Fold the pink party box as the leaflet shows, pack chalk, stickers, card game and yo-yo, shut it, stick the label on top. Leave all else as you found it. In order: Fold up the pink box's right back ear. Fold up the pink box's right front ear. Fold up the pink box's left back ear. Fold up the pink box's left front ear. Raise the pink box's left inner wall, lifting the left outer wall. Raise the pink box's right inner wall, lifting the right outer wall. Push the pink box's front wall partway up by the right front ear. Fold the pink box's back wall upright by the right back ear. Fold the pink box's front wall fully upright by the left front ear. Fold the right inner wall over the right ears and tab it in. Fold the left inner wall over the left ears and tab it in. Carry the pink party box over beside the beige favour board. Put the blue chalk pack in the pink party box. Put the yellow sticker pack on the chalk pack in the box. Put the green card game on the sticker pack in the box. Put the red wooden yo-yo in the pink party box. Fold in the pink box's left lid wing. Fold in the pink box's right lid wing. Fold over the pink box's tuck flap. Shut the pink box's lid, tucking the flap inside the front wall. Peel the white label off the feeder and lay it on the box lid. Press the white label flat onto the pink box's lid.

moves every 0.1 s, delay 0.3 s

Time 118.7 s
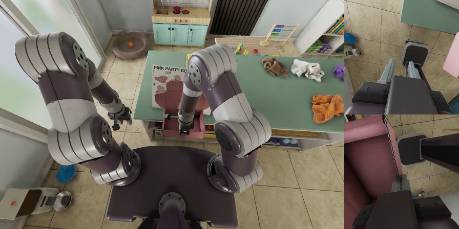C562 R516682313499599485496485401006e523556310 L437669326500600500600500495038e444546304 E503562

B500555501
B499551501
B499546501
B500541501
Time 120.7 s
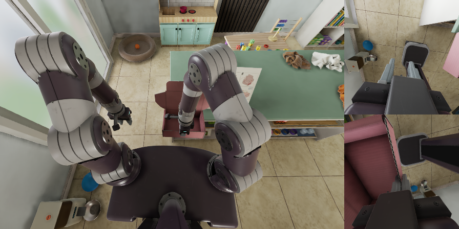C562 R515682314499599485496485401006e522556311 L436669326500600500600500495038e443546304 E503562

B504558426
B504561422
B504563420
B504564418
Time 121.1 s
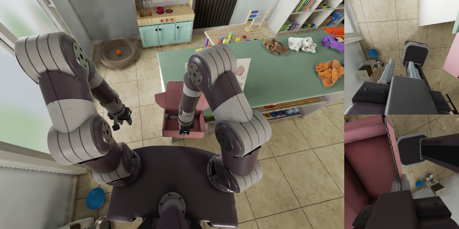C562 R515682314499599485496485401006e522556311 L436669326500600500600500495038e443546304 E503562

B504564418
B504562420
B504561422
B504559424
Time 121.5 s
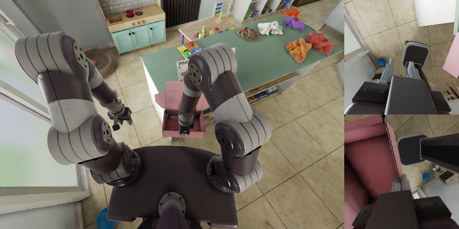C562 R516682314499599485496485401006e522556311 L437669326500600500600500495038e443546305 E503562

B504556429
B503551434
B503547440
B502541447
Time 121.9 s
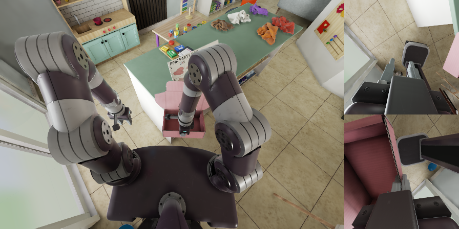C562 R516682314499599485496485401006e522556311 L437669326500600500600500495038e443546304 E503562

B501535455
B501529463
B500522472
B500515481
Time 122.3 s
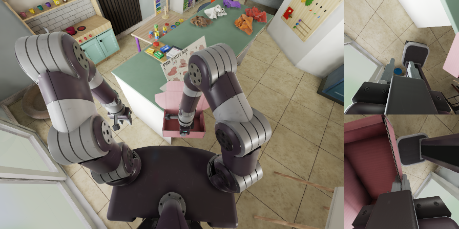C562 R516682314499599485496485401006e523556310 L437669326500600500600500495038e444546304 E503562

B500508490
hold
hold
hold
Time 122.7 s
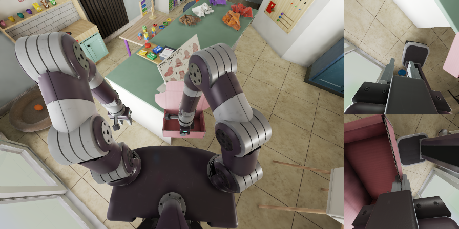C562 R516682314499599485496485401006e523556310 L437669326500600500600500495038e444546304 E503562

hold
hold
hold
hold
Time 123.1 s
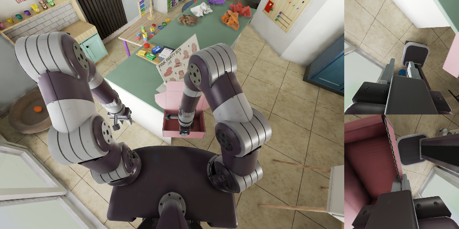C562 R516682314499599485496485401006e522556310 L436669326500600500600500495038e443546304 E503562

hold
B500503496
B500512485
B501523471
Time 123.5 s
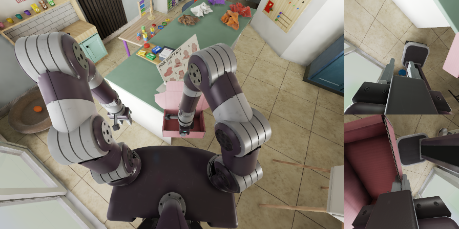C562 R516682314499599485496485401006e522556310 L437669326500600500600500495038e443546304 E503562

B502534458
B503543446
B503551436
B504555430
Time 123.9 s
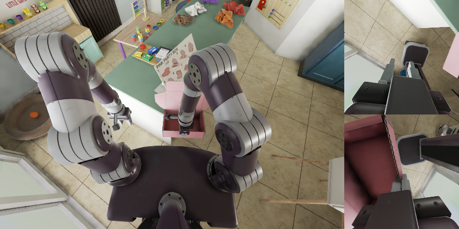C562 R515682314498599485496485401006e521556311 L436669326499600500600501495038e442546303 E503562

B505557428
B505557428
B504556430
B504550436
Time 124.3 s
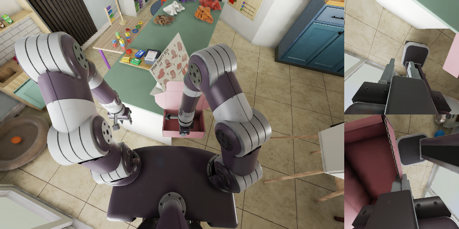C562 R516682314499599485496485401006e524556311 L437669326500600500600500495038e445546303 E503562

B503543445
B502534457
B501524470
B500512485
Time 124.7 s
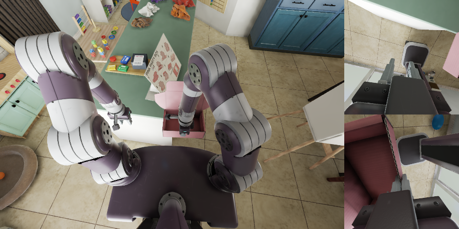C562 R516682314499599485496485401006e525556311 L437669326500600500600500495038e446546303 E503562

B500505496
B501506500
B501514501
B501523501
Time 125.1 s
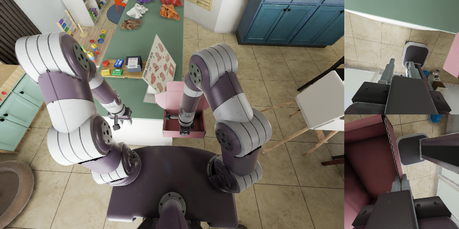C562 R517682313499599485496485401006e524556310 L438669326500600500600500495038e445546304 E503562

B501530501
B502537500
B502543500
B503549500
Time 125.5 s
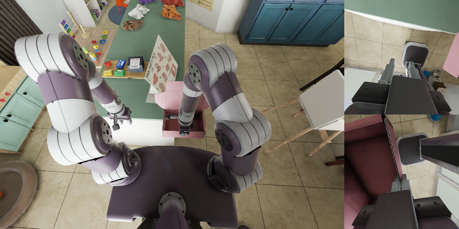C562 R515682314499599485496485401006e522556310 L436669326499600500600501495038e443546304 E503562

B503554501
B503559501
B503563501
B504565501
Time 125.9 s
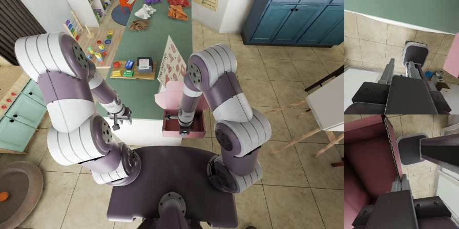C562 R515682314499599485496485401006e524556310 L436669326500600500600500495038e445546304 E503562

B504568501
B504570501
B504571501
B504570501
